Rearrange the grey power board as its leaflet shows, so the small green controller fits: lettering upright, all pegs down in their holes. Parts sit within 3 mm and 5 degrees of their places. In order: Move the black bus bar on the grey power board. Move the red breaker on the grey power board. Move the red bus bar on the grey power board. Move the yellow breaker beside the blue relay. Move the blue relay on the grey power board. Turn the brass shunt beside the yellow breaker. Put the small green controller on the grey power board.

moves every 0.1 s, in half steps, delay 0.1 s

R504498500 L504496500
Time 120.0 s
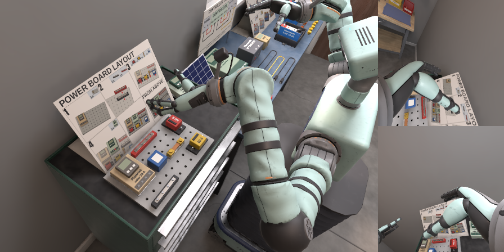C552 R561587420429526435431494572080t513490603i518589604m503590605e644590494 L497604364432524570557457570081t513510603i518411604m503411605e561620290

B500503500
B499512500
L501498497 B497523500
B496533500
B495543500
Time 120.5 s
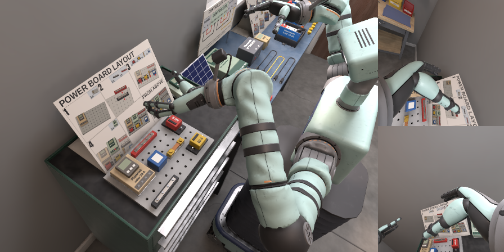C552 R559587416429525434431495572080t513490603i518589604m503590605e641590490 L495603359432524570557458570081t513510603i518411604m503411605e558620285

B494552500
B493558500
R502496499 B492562500
B492563500
B493563500
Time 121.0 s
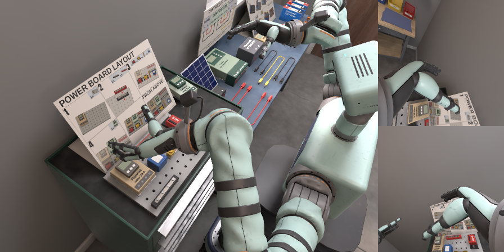C552 R544587386429526435431494572080t513490603i518589604m503590605e628590463 L480604329432524570557457570081t513510603i518411604m503411605e545620259

R504498502 B493561501
B493557501
B494551500
B495542500
B496532500
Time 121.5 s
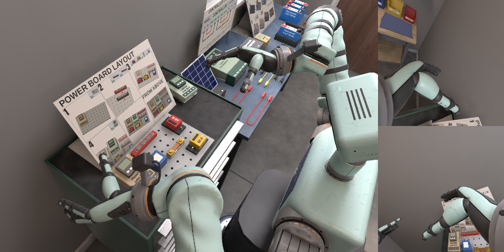C552 R529587357429526435431494572080t513490603i518589604m503590605e614590435 L465604300432524570557457570081t513510603i518411604m503411605e531620230

B498522500
B499511500
hold
hold
hold
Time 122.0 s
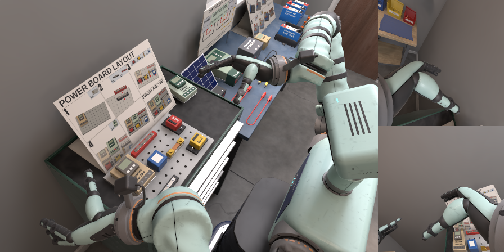C552 R526587351429526435431494572080t513490603i518589604m503590605e609591426 L462604294432524570557457570081t513510603i518411604m503411605e526619221

hold
hold
hold
hold
hold
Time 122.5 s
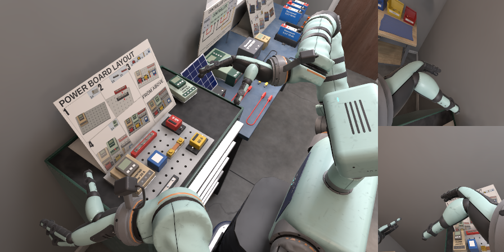C552 R526587350429526435431494572080t513490603i518589604m503590605e609590425 L462604293432524570557457570081t513510603i518411604m503411605e526620220

hold
hold
R503498498
R502504496495498496500
R503514493491494489500
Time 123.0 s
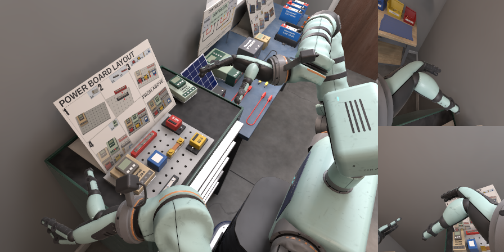C552 R526587350429526434431495572080t513490603i518589604m503590605e609590425 L462604294432524570557457570081t513510603i518411604m503411605e526620220

R504522491485488483500e495510508
R506530487478484478500e496512509
R508534482469482472500e491518512
R513536476463480466500e488522514
R518534471456476461500e485528518
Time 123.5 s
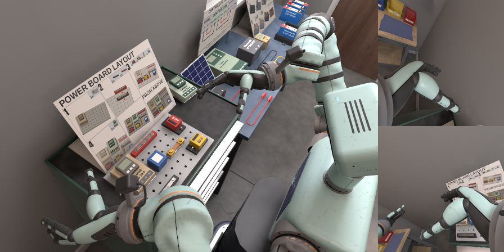C552 R527595346444523420424525560080t513490603i518589604m503590605e607594427 L462604294432524570557457570081t513510603i518411604m503411605e526620220

R521528469447474457500e486532520
R525518471437476453500e486534520
R527502475428476450500e487540524
R524484481417478447500e487544524
R513470495411484444500e487548524
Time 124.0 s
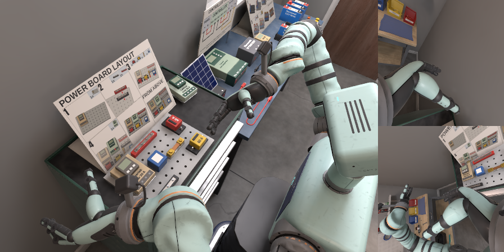C552 R533599337468488406439579511080t513490603i518589604m503590605e604602433 L462604294432524570557457570081t513510603i518411604m503411605e526620220

R503458512405488442500e487552524
R486450532400494441500e488556526
R468450556395500437500e489560525
R452462580393508433500e493560523
R435480602395514432500e495564524
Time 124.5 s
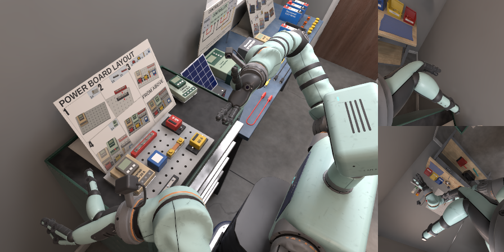C552 R528586347447435446487569429080t513490603i518589604m503590605e601615439 L462604294432524570557457570081t513510603i518411604m503411605e526620220

R425506617396520431500e499562522
R421536626400524427500e499562517
R426568626407528425500e503560517
R436598620413530424500e506556515
R453618609420532424500e510552513
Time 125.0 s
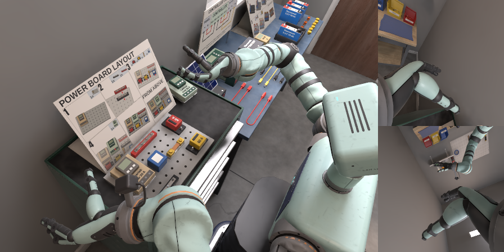C552 R506597382406470516487488402080t513490603i518589604m503590605e602631445 L462604294432524570557457570081t513510603i518411604m503411605e526620220

R470632595427530425500e512552512
R489638576435528429500e512546509
R505638560443526432500e510538506
R518628543451522434500e510534506
R530614527459516438500e509532504
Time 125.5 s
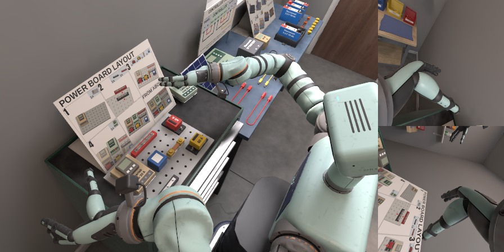C552 R502637404421551534442456431080t513490603i518589604m503590605e605644447 L462604294432524570557457570081t513510603i518411604m503411605e526620220

R535598516464514447500e508528502
R536580509471512455500e508522502
R534564503477508462500e508518502
R529546501483504471500e508514502
R521528499489502481500e503508501
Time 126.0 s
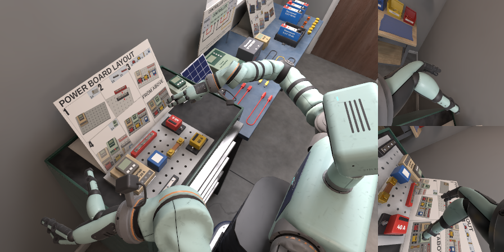C552 R511663407454587520419469450080t513490603i518589604m503590605e608652448 L462604294432524570557457570081t513510603i518411604m503411605e526620220

R513514499494502490500e500506500
hold
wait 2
R504498500500500500500
hold
L503498501
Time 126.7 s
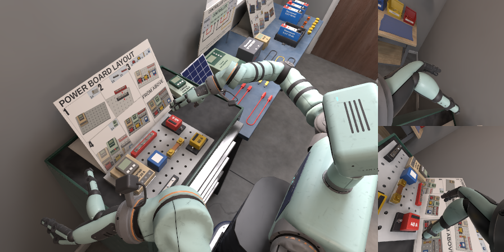C552 R514666406461591517416473452080t513490603i518589604m503590605e609653449 L462604294432524570557457570081t513510603i518411604m503411605e526620220

L505502504503502498500
L507508512506508494500
R502496499 L509516523510514489500
L513526534515518486500
L520532542521522481500
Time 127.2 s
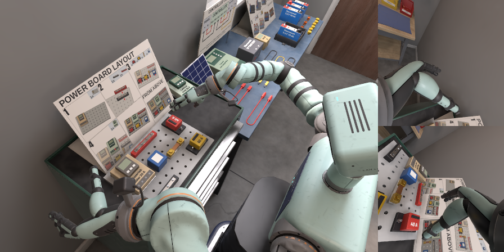C552 R514666406461591517416473452080t513490603i518589604m503590605e609653449 L464607298439523576559450563081t513510603i518411604m503410605e526621220

L528536551529526474500
L538538559534528468500
L545536564542530461500
L554530568551532453500e490526494
L563520567558530445500
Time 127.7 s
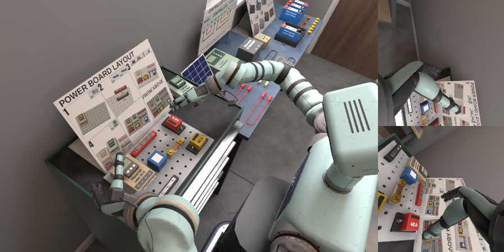C552 R514666406461591517416473452080t513490603i518589604m503590605e609653449 L473618315465509593550418527081t513510603i518411604m503410605e525624219

L567508565564528436500
L565494559570524426500
L558478551574520417500
L545470541573514408500
L525466530572508399500e483534503
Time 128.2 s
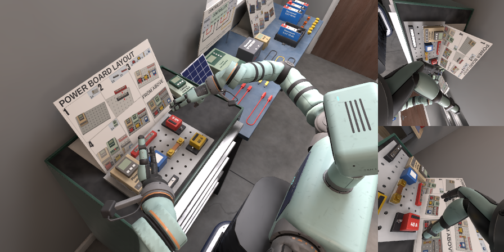C552 R514666406461591517416473452080t513490603i518589604m503590605e609653448 L490615331475466591484409462081t513510603i518411604m503410605e522631218

L502470520568502392500e481536507
L481482511562496386500e479538508
L466500506554492384500
L455524503546486382500
L452550505537484382500e479532515
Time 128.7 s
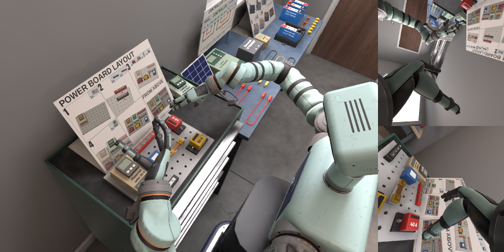C552 R514666406461591517416473452080t513490603i518589604m503590605e609653449 L484612335431471566432499427081t513510603i518411604m503410605e518639220

L456572508527482389500e477530516
L466592509517480392500e480524517
L482604509509480397500e482516517
L499608505500480407500e484512516
L514604503494482415500e484512516
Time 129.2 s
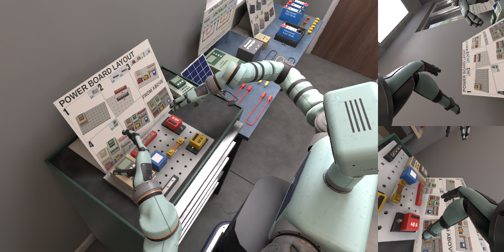C552 R514666406461591517416473452080t513490603i518589604m503590605e609653448 L474639337425542551483562424081t513510603i518411604m503410605e513647224

L524600502490484425500e484512516
L530586499486486438500e487502517
L535574496485488448500e489502516
L534558494487492459500e491506512
L529542494489494469500e491508512
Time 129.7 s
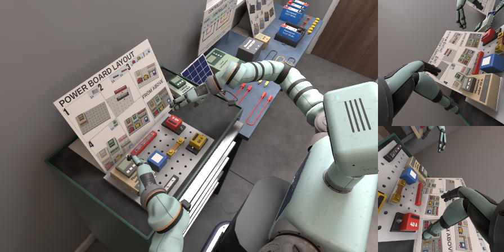C552 R514666406461591517416473452080t513490603i518589604m503590605e609653448 L482666336458584535531549419081t513510603i518411604m503410605e509649228

L520526495490496480500
L511510498494498490500
hold
hold
hold
hold
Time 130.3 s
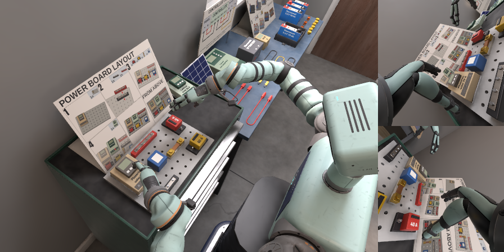C552 R514666406461591517416473452080t513490603i518589604m503590605e609653449 L485671335469591529539540417081t513510603i518411604m503410605e508650229

L504496500
L506494499
hold
hold
R501498502m500499500 Lm500501500
R496502505498496497500t500506501i500494501m500494500 L508502502501498495500t500494501i500506501m500506500
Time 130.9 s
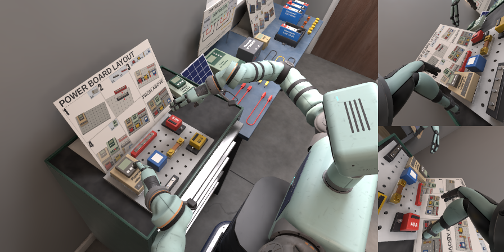C552 R514666407461591517416473452080t513490603i518589604m503590605e609653449 L486671335469591529539540417081t513510603i518411604m503410605e508650229

R491506508497490495500t500511501i500489501m500488500 L515506505503494489500t500489501i500511501m500512500
R486510511495484491500t500508501i500494501m500489500 L518510508502490485500t500488501i500512501m500512500
R484514512491480489500t500505500i500496500m500495500 L521514511504488479500t500488500i500511500m500512500
R482518513488476488500t500503500i500498500 L523516512505484476500t500489500i500511500m500512500
R483522515488474488500t500516501i500489501m500496500 L525516511504482475500t500488500i500511500m500512500
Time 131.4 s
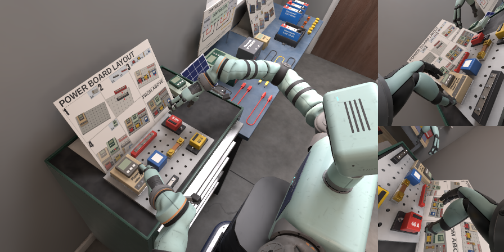C552 R510670409467594506422476443066t513500605i518579606m503578605e607654448 L490675337480594529551535422057t513496605i518426606m504426605e506652232

R487526513487472489500t500502500i500498500m500498500 L525518511502484473500t500498500i500499500m500501500
R490528511485472490500t500511500i500494500m500495500 L524518509502484473500t500489499i500505499m500503499
R492530510485472490500t500494499i500503499m500501500 L524518509502482473500t500499500i500503500m500503500
R494530506486472492500m500501500 L522518510501482474500t500496500i500505500m500505500
R498526504487474494500 L522522510500484472500t500493499i500505500
